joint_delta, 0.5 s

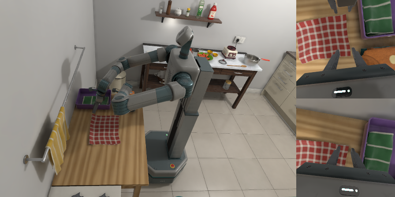R joints 67 8 -82 81 51 -81 -110, 689 60 85, 31 7 -95, 5 -100 -5, 44. L joints 84 23 -113 122 53 -77 111, 516 63 85, 31 0 -95, 5 -100 1, 51. Torso joints 786. Base. Camera 486 1224 1238, -14 -75 -65, -99 7 13

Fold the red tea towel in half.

R477477480456474522500508 L472470474450481506491501 B500500500
